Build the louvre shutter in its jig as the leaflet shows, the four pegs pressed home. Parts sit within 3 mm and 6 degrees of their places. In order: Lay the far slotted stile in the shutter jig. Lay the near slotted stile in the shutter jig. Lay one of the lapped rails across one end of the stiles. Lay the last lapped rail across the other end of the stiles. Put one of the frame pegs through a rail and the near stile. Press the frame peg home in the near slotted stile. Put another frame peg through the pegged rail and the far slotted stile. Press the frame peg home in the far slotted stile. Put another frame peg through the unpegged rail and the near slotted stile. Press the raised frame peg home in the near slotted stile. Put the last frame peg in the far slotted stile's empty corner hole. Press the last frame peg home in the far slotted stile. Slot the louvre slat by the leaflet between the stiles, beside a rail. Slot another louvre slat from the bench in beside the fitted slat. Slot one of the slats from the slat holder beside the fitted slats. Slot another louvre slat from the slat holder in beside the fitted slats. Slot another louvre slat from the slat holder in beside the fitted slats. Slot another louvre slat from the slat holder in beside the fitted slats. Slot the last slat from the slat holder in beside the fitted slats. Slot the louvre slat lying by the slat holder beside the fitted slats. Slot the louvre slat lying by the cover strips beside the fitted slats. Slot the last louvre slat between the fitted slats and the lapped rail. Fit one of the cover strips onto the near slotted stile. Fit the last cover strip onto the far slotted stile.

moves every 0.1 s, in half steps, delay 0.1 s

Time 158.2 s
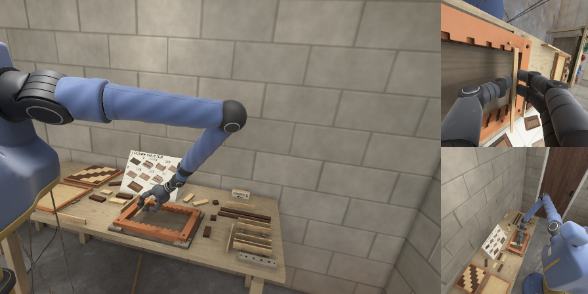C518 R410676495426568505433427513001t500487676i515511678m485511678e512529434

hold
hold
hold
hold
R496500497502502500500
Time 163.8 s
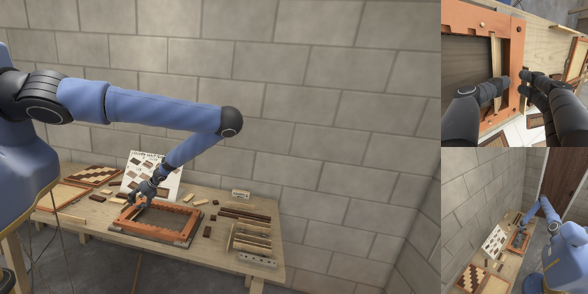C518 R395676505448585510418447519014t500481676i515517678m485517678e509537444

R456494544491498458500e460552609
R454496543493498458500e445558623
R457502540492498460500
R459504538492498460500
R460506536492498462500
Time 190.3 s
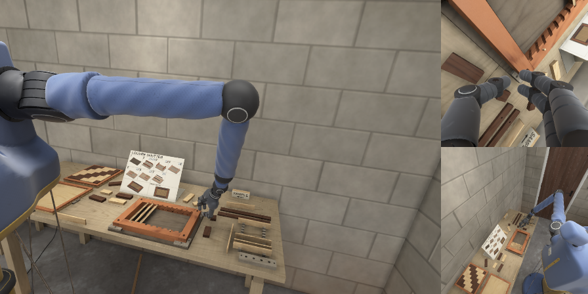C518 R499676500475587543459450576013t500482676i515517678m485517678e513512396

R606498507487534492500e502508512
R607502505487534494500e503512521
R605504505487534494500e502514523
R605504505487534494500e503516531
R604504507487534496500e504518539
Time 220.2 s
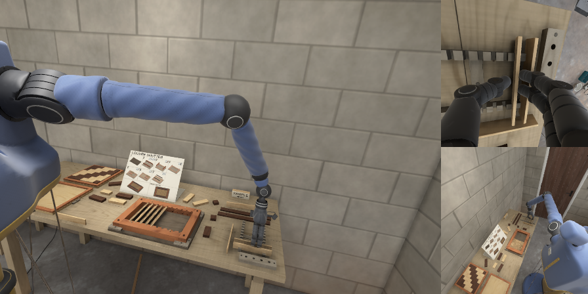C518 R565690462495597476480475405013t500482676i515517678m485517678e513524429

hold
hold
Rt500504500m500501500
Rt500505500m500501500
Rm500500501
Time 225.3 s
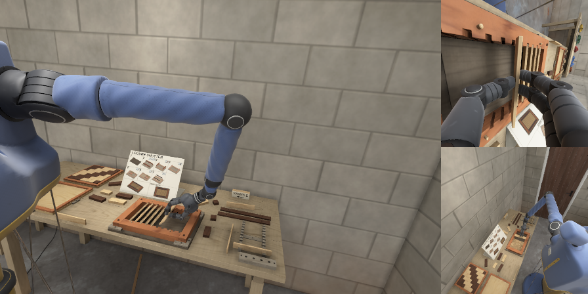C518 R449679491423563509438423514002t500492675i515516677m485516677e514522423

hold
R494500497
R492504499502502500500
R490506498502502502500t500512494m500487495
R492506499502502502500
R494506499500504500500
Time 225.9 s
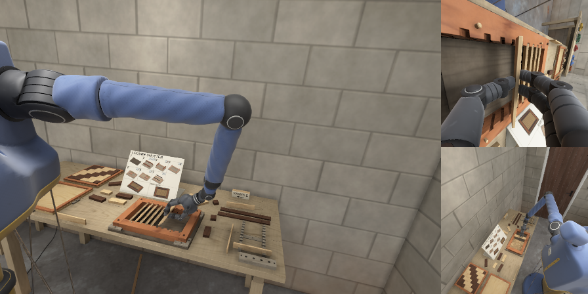C518 R447680491423562510439422514002t500492675i515516677m485515677e513523425

R496504499498504500500
R494504497496504501500
R496504499
R496502501
R495500503
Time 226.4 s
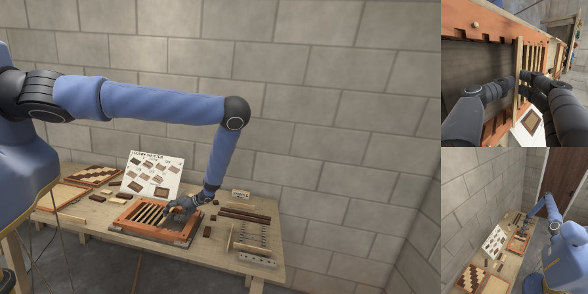C518 R447682491422562511440422517002t500491675i515515677m485515677e513524426

R498500502
R498500502500500498500
R498500500502500498500
R496500497504500499500
R498502498504500499500
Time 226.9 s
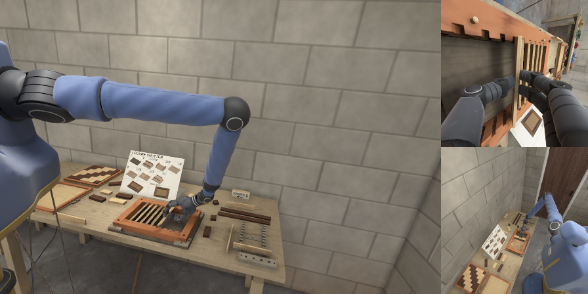C518 R446683492423562512439422516002t500491675i515515677m485515677e513525427

R498504498504500499500
R496504497506500499500
R494502497
R494502497504502499500
R492504497
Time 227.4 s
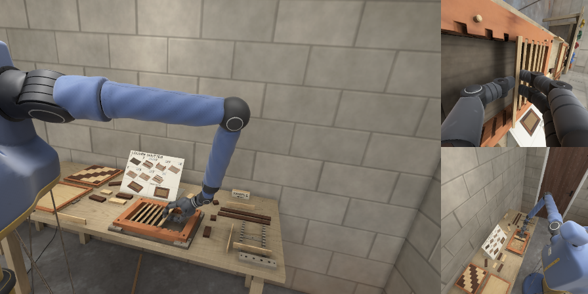C518 R446684492423562514439422513002t500491675i515515677m485515677e513525427

R490504496502504498500
R492502497
hold
hold
R492504499
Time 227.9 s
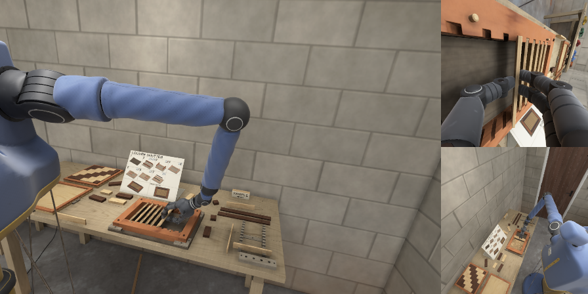C518 R444685492424563516439422513002t500491675i515515677m485515677e513526427

R484510499500500498500
R482514501499500496500
R482514501499500494500
R484514501
R486510500499500496500
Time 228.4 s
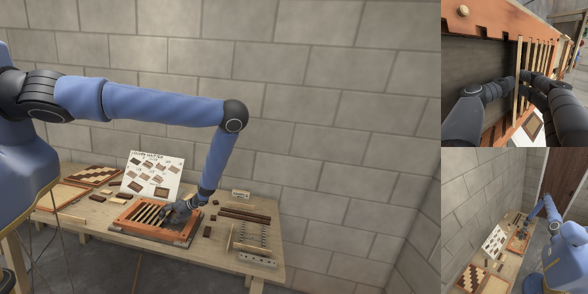C518 R440689492426565516436424514002t500491675i515515677m485515677e513528431

hold
Rt500509496i500491497m500490496
R498498498t500503499i500497499m500496499
R498496500t500499500i500501500m500501500
Rt500498500i500502500m500502500
Rt500497500i500503500m500503500
hold
Ri500501500m500501500
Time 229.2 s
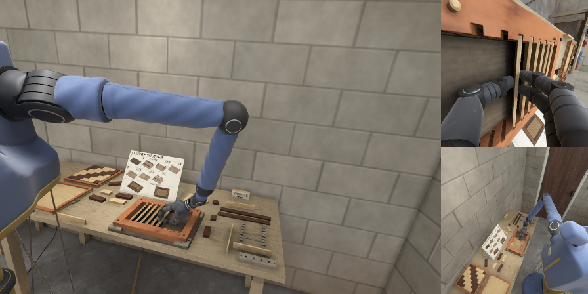C518 R440690493427566516435425514009t500487676i515519678m485519678e513528431

Rt500495500i500499500m500499500
Ri500498500m500498500
R501494496t500495501i500499500
R511482494t500495501
R524466492t500497501m500501500
R521450493500498502500m500500501
R515442494500496502500e506478463
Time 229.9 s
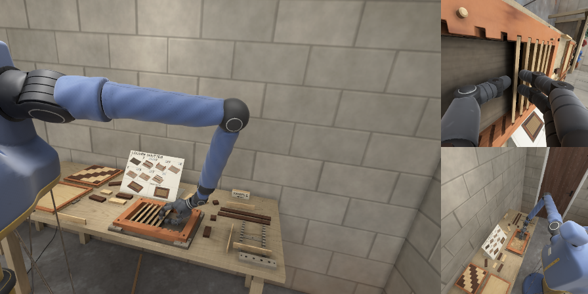C518 R443685492427566516435425514014t500481676i515517678m485517678e513524426

R536454488499484496500e503484468
R568470481498472489500
R585484477498466488500
R589488476498464488500
R589490474498464488500
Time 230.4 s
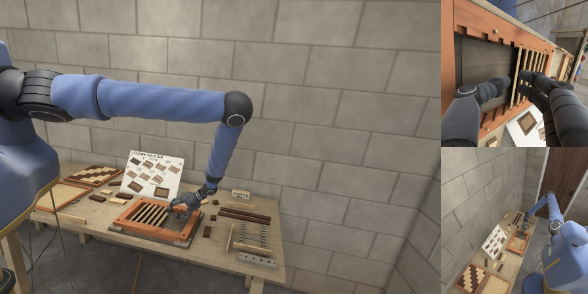C518 R458677487429571501429429501014t500481676i515517678m485517679e514520421

R587490474500464486500
R588492472500464486500
R590492472502462486500
R590496472502462486500
R587496474502464486500
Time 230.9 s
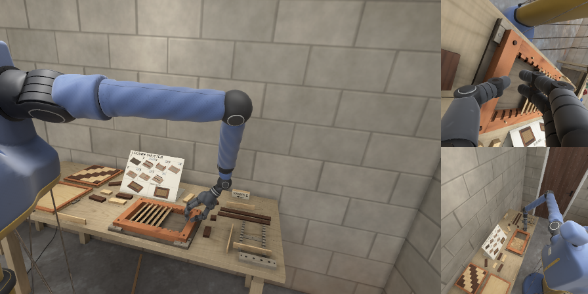C518 R483675480441579482425438476014t500481676i515517678m485517679e513519424

R588498472502464486500
R588498472504464487500
R588500472506464487500
R588500470508462487500
R588500470508464487500
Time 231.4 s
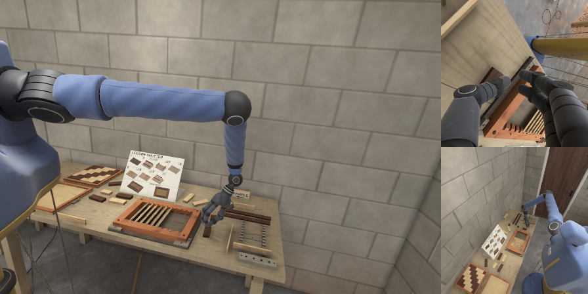C518 R507675473457585471430448450014t500481676i515517678m485517679e513519426

R590502470508464487500e501512506
R588502470508464487500
R588504472510464487500
R590506468510464489500
R588506470511464492500
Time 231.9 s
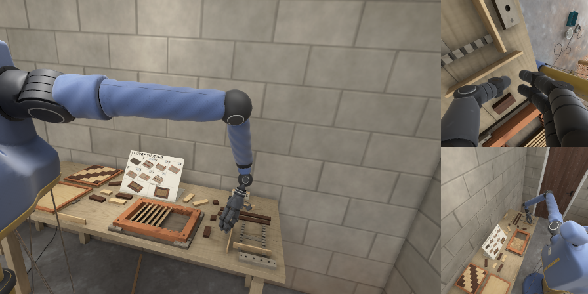C518 R531677466475591468446459426014t500481676i515517678m485517679e513518425

R588508470511464492500
R588508470514464490500
R590510468513466492500
R584512469513468494500
R565514476511474494500
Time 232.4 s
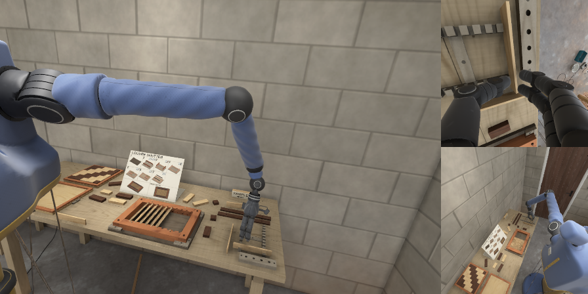C518 R555680459489595472470470409014t500481676i515517678m485517679e513516423

R545512483509480495500
R522506491
hold
R498498498
R498498498500500498500
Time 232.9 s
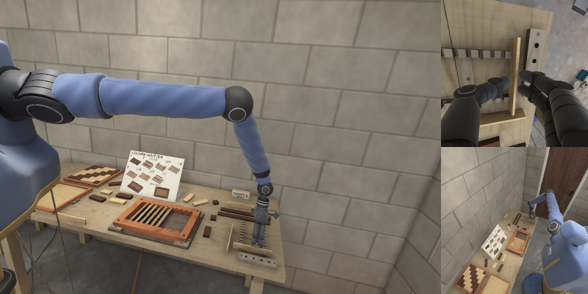C518 R563682456494597476480475405014t500481676i515517678m485517679e513516423

hold
hold
R495510491
R494522485500500498500
R497522491
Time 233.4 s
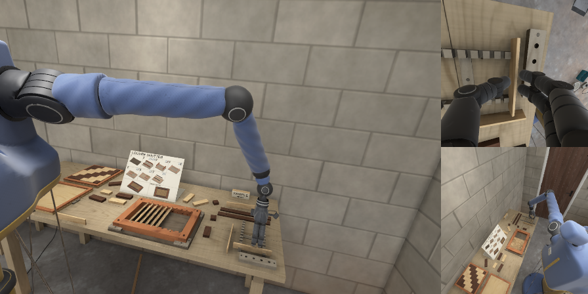C518 R563684455495597476480475405014t500481676i515517678m485517679e513517424

R500514498
R499506506
R498502510
R500502510
R499506506
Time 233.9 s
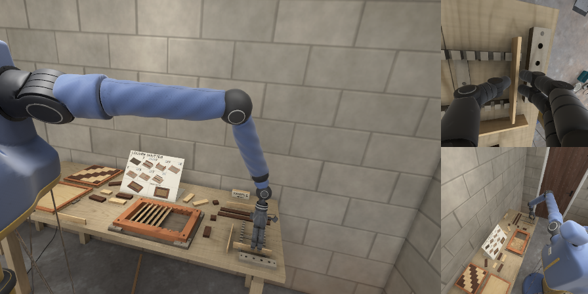C518 R563688456495597476480475405014t500481676i515517678m485517679e513519426

R498508500
R498508498m500500499
R498504498i500499500
Rm500499499
hold
